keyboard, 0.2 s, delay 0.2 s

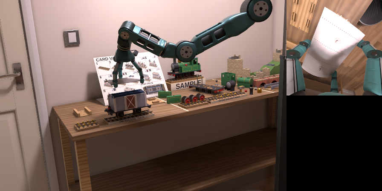R -97 249 1335, 0 100 0, 41 0 -91, 131, tips 0 -75 153, 64 37 154, -63 37 153. Base. Camera 436, -2 24 97, 100 7 0

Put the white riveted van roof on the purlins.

> d2 f20 s2 x15
